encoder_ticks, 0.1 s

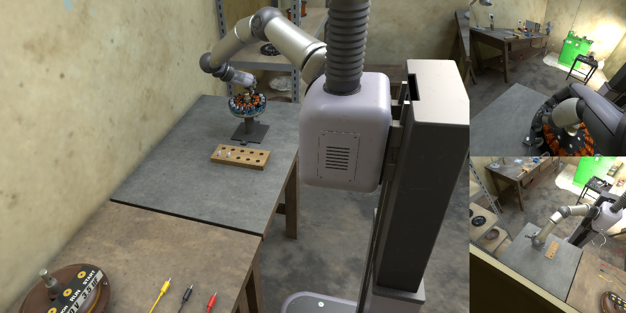R joints 118 41 5 63 118 91 12, 392 -527 968, -8 -55 -83, -99 12 2, 0, tips 14 30 104, 13 48 106, 5 38 53, -9 36 46. Torso joints 817. Base. Camera 27 625 1586, 30 -73 -61, -95 -30 -11
3386,2518,2104,2764,3390,3084,2184,0,14,30,104,13,48,106,5,38,53,-9,36,46,817,0,0,2048

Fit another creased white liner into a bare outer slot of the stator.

3388,2517,2104,2763,3391,3085,2183,1,15,39,102,15,39,103,5,38,53,-9,36,46,817,0,0,2048
